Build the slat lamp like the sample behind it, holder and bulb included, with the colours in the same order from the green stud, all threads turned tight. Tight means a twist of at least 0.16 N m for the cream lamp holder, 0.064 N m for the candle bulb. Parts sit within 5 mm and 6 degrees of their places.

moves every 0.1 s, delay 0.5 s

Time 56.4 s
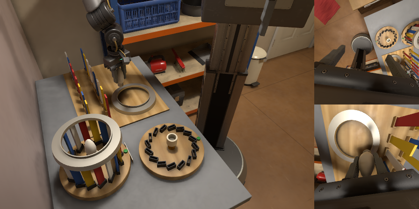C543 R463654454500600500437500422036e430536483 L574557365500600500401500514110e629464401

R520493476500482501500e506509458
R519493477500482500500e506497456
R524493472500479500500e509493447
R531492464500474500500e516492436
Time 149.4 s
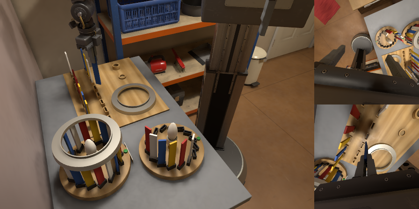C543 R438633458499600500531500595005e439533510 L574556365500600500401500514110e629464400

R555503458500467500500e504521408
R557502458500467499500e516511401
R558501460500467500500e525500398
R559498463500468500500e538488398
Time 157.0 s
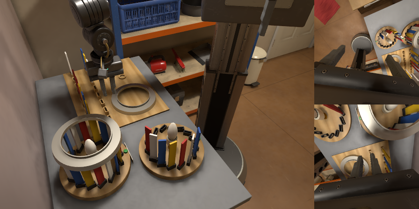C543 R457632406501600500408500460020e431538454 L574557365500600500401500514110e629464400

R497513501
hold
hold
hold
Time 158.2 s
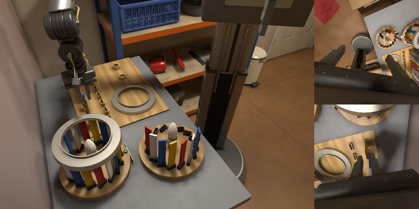C543 R433648415500600500411500455020e430543465 L574557365500600500401500514110e629464400

R501502500
R501501500
hold
hold
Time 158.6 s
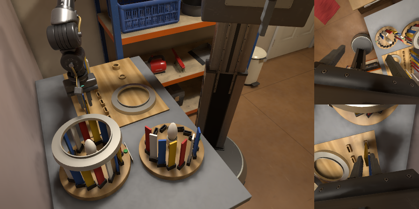C543 R433656415500600500411500455020e430546461 L574557365500600500401500514110e629464400

hold
hold
R500490500
R501478500
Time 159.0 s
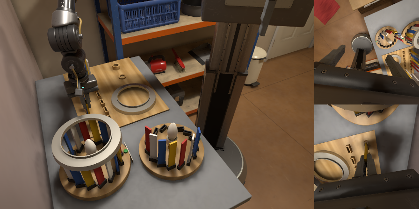C543 R433658415499600500411500455005e430546460 L574557365500600500401500514110e629464400

R505469500
R513466499
R528466497
R542468495
R554472494
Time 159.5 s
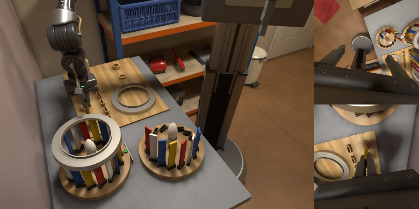C543 R433655415500600500411500454005e430546461 L574557365500600500401500514110e629464400

R560476493
R564481492
R565485492
R566489492e512494444 Le500501500
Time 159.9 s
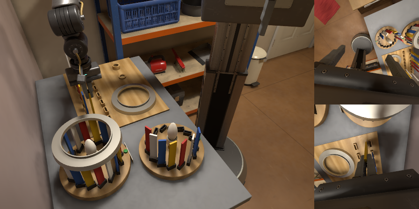C543 R441642414499600500411499455005e430543466 L574557365500600500401500514110e629464400

R567492491e519489433 Le501501500
R566494489e529487425
R567495488e538488421
R566497486e547493423
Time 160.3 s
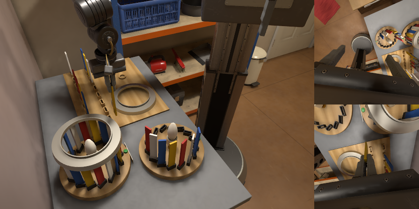C543 R464632411499600500411499455005e430541458 L574557365500600500401500514110e629464400

R566499483e557488425
R564504479e563491432
R560507474e563497444
R556513470
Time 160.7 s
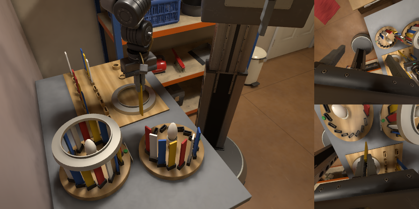C543 R491629407499600500411499454005e438537431 L574557365500600500401500514110e630464400

R551518466
R542524468
R532527474
R519526483
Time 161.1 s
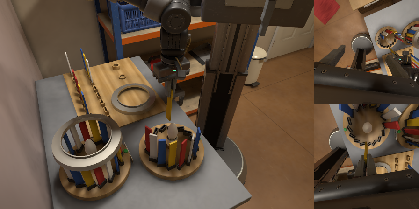C543 R517630400499600500411500454005e460533400 L574557365500600500401500514110e630464400

R508522492
R501513498
R499505500
hold
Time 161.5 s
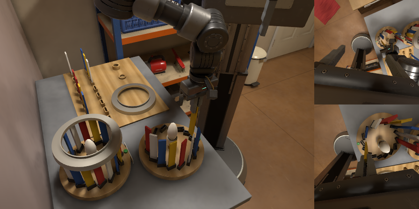C543 R536638387499600501411500455005e481539386 L575557365500600500401500514110e630464400

hold
hold
R500500500
R500502500
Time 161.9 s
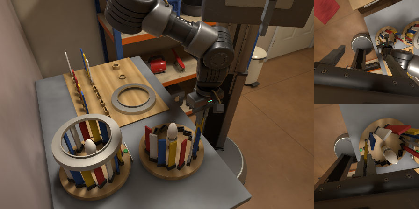C543 R540645384500600500411500455005e487546383 L574557365500600500401500514110e630464400

R500503500
R500505500
R500505500
R500505500
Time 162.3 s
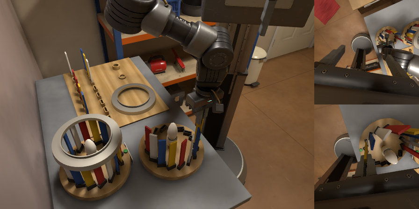C543 R540645384500600500411500455005e487546383 L575557365500600500401500514110e630464400

R500505500
R500505500
R500505501
R500505501
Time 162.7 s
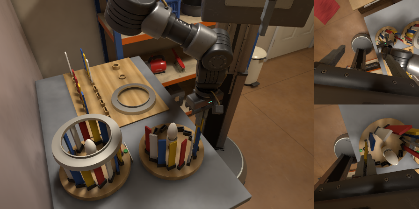C543 R540647384500600500411500455005e487547383 L574557365500600500401500514110e630464400

R500506500
R500506500
R500505500
R500505500
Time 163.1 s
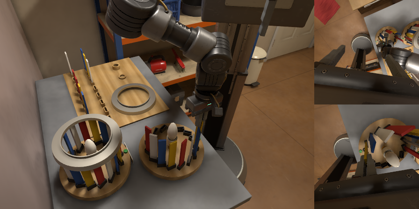C543 R540649384500600500411500455005e487549383 L575557365500600500401500514110e630464400

R500504500500500500515
hold
hold
hold
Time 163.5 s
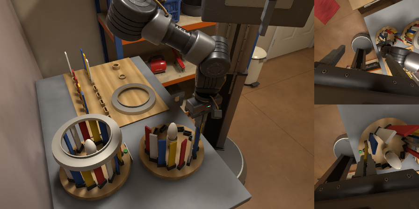C543 R540651384500600500411500455005e487551384 L574557365500600500401500514110e630464400

hold
hold
hold
hold
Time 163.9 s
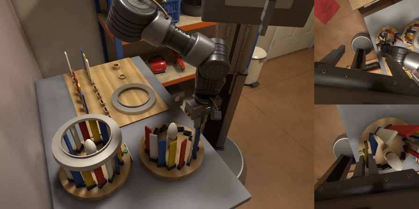C543 R540652384500600500411500455018e487552384 L574557365500600500401500514110e630464400

R500489500
R500478501e499480498
R498470502
R493469505
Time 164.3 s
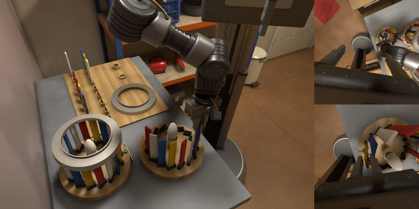C543 R540652384500600500411500455020e487552384 L574557365500600500401500514110e630464400

R481470511
R467473518
R453477525
R445482530e446483536
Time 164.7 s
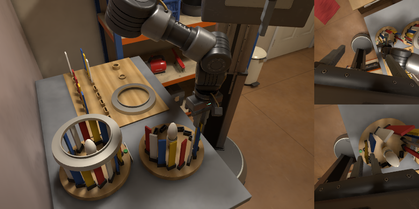C543 R540647384500600500411500455020e487549383 L574557365500600500401500514110e630464400

R441488533e442487545
R441492534
R441496534
R441498533
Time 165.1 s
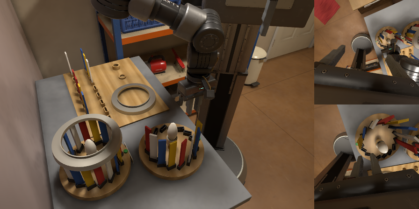C543 R530635389500600500411500455020e479539387 L575557365500600500401500514110e630464400

R441501533
R440502533
R439503534
R440502534
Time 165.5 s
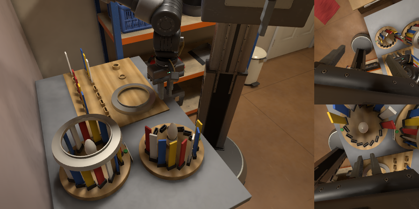C543 R507630402500600500411500455020e456534405 L574557365500600500401500514110e630464400

R441501534
R441500534
R441501534
R441502534500500500500e508508568
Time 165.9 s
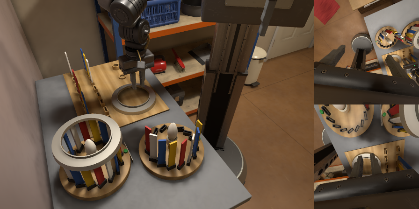C543 R483631416500600500411500454020e436537437 L574557365500600500401500514110e630464400

R441505533e510498554
R439507534e509488541
R441511532e507489528
R442515531
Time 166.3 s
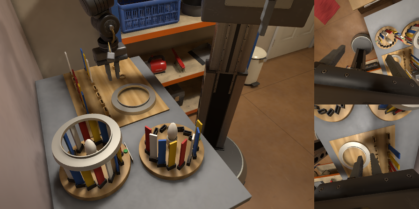C543 R458631430500600500411500455020e430542474 L574557365500600500401500514110e630464400

R449520527
R457524523
R472526515
R486524507
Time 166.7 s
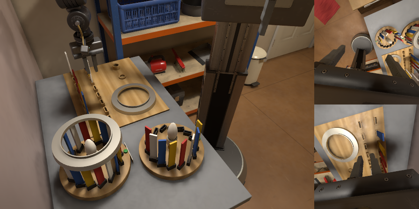C543 R434633443501600500411501455020e433542497 L574556365500600500401500514110e630463399

R496515501
hold
hold
hold
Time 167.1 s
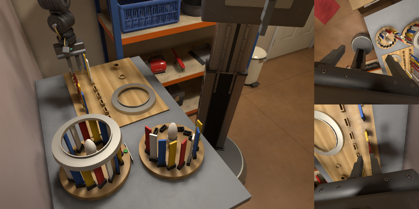C543 R415642454501600500411501455020e435540502 L574556365500600500401500514110e630464400

hold
R500509500
R500517500
R500522500
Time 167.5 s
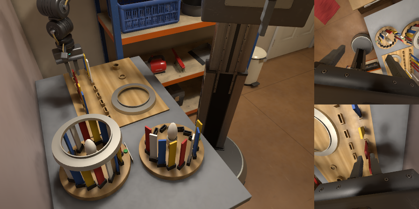C543 R413647455500600500411500455020e434541499 L574557365500600500401500514110e630464400

R500521500
R500516500
R501509500500500501480
R501504500
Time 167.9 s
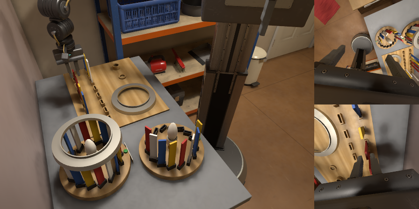C543 R413649455500600500411500455020e434541499 L574557365500600500401500514110e630464400

hold
hold
R500500500
hold
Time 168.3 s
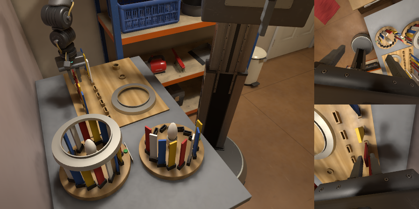C543 R413657455500600500411501455020e432542493 L574557365500600500401500514110e630464400

hold
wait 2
R500490500e503501510
R501479500
R506470499
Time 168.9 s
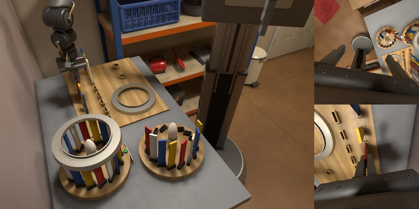C543 R413658455500600500411500455005e432542493 L574557365500600500401500514110e630464400

R513467499
R527467495500498500500
R540468490500497499500
R551472483500496499500e502500506
R556479478500496499500e497504494
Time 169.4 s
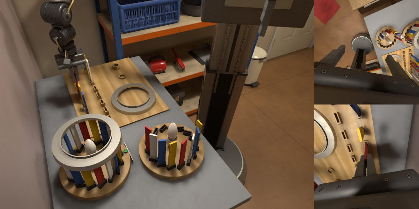C543 R413652455500600500411500455005e433543496 L574557365500600500401500514110e630464400

R558485472500495500500
R558490468501494500500
R558494465501494499500
R558496463500494499500
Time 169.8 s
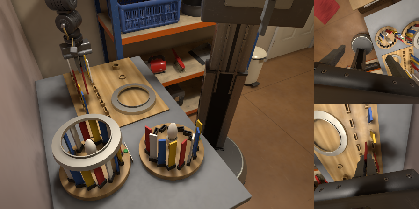C543 R425639453499600500412499452005e436540504 L574557365500600500401500514110e630464400

R557497463500494499500
R556497464500494500500
R557498465500494500500e503506415
R558499465500494499500e512499410
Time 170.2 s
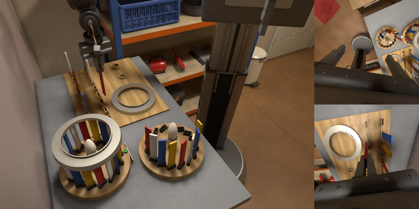C543 R448633441499600500416499446005e433541497 L574556365500600500401500514110e630464400

R558499465500494499500e523490405
R558498466500494500500e533485404
R558498468500494500500e545481407
R560498470500494500500e554483415
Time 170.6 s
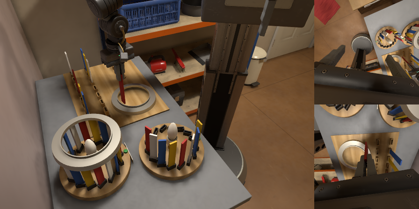C543 R470632426499600500421499439005e429544469 L574557365500600500401500514110e630464400

R560501472500494500500e558492426 Le500501502
R561503474500495500500e561500436
R561508475500495499500e560508447
R559515477500496499500e559514457
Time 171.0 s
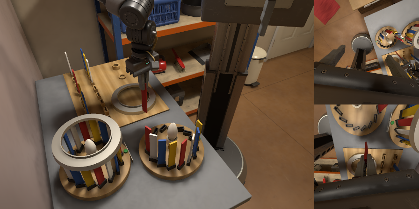C543 R494632412499600500426500432005e438541431 L574556365500600500401500514110e629464400

R551520480500497499500e551518468
R540522483499498499500
R524523491
R511521496499499500500
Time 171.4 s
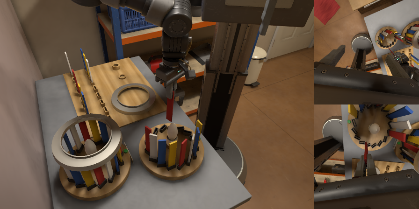C543 R518632401499600500432500427005e461537400 L575556365500600500401500514110e629463400

R502513499
hold
hold
R500500501
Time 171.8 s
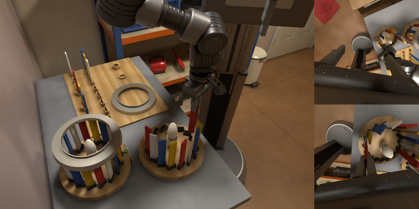C543 R537641393500600500435500424005e482543385 L575557365500600500401500514110e629464400

hold
hold
R500502501
R500503501
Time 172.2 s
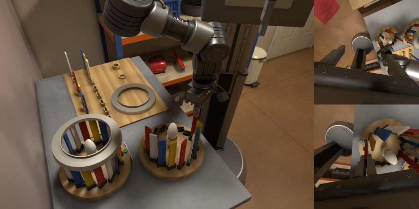C543 R538645392500600500435500424005e485549384 L574557365500600500401500514110e629464400

R500505501
R500505500
R500505500
R500505499
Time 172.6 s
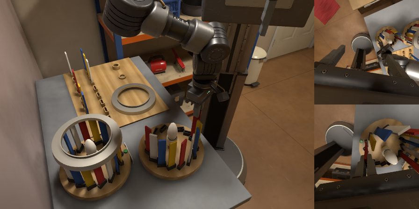C543 R539645393500600500435500424005e485549384 L575557365500600500401500514110e629464400

R500505500
R500506500
R500505500
R500505500
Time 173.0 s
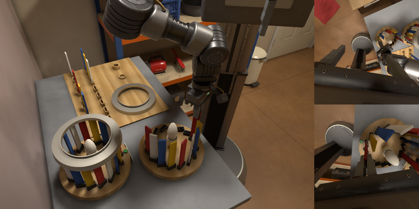C543 R539647393500600500435500424005e485550384 L574557365500600500401500514110e629464400

R500505500
R500505500
R500505500
R500504501500500500515
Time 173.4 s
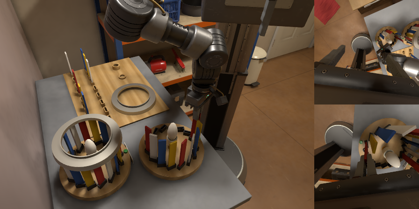C543 R538650393500600500435500424005e485552384 L574557365500600500401500514110e629464400

hold
hold
R500500500
hold
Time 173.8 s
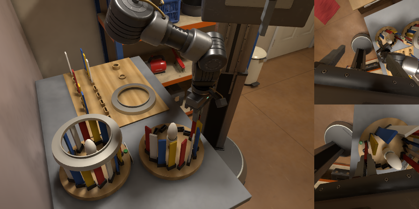C543 R538652393500600500435500424005e485554385 L575557365500600500401500514110e629464400

hold
hold
hold
hold
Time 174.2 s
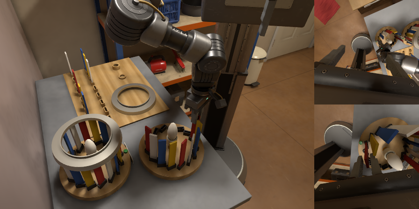C543 R538652393500600500435500424020e485555385 L574557365500600500401500514110e629464400

hold
hold
hold
hold
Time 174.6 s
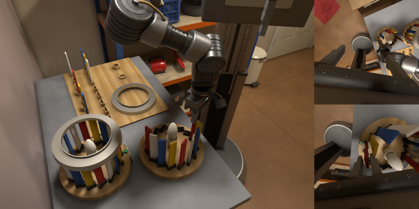C543 R538653393500600500435500424020e485555385 L574557365500600500401500514110e629464400

hold
hold
hold
R500489500
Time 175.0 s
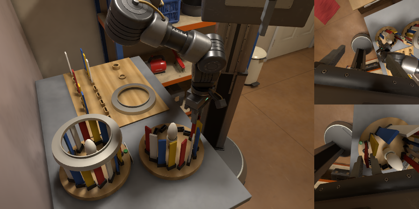C543 R538653393500600500435500424020e485555385 L574557365500600500401500514110e629464400

R500478500
R498470501
R492470504
R480471509e480473508
R465476515e466475517
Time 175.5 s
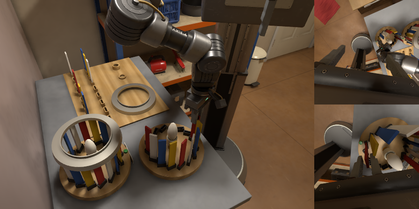C543 R538653393500600500435500424020e485555385 L574557365500600500401500514110e629464400

R451482521501501500500
R443487525501502500500
R438492528500503500500
R438496529500504500500
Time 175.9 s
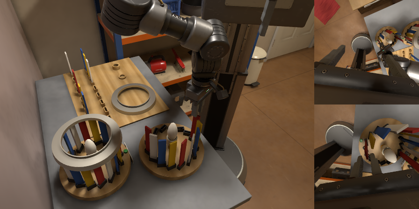C543 R537642393500600500435500424020e484547385 L575557365500600500401500514110e629464400

R440499531500505500500
R441501533501506500500e448499578
R442501536500506501500
R445501539500506501500
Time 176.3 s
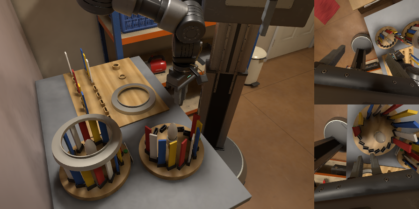C543 R520634401500600500434500425020e465539396 L575557365500600500401500514110e629464400

R448499543500506500500
R449498545500506500500
R451497547500506500500
R452497549500507500500e508510601
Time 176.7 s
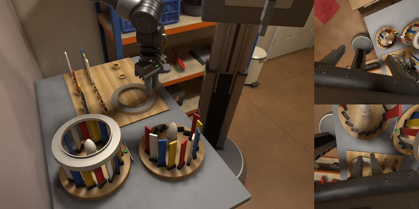C543 R495633413500600500429500429020e441539425 L574557365500600500401500514110e629464400

R454496549500507501500e516500590
R454496550501507501500e521485577 Le500500500
R454497551501506501500e524476565
R453499550500506501500e526477555
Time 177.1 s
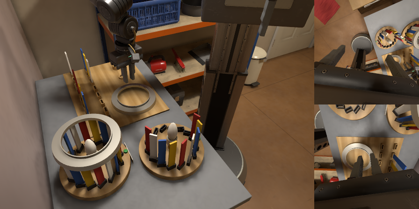C543 R473633430501600500424500435020e430541465 L574557365500600500401500514110e629464400

R453502549500505501500e526487549
R454506550500505500500
R456511549500505500500
R458517548500505501500
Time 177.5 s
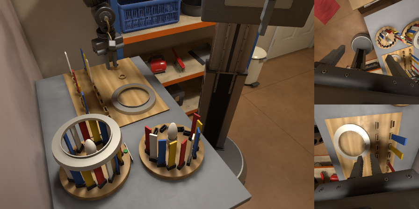C543 R454632450501600500418500443020e435542503 L574556365500600500401500514110e629464400

R462522543500504501500e509507512
R469525535e504512506
R480526522500501500500
R489523511
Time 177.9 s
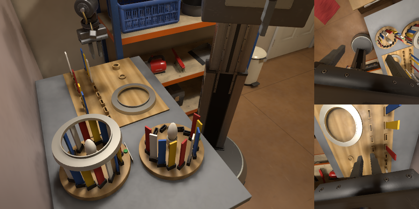C543 R435632470500600500414500449020e446535523 L575557365500600500401500514110e630464400

R497514503
R500505501
hold
R501499500
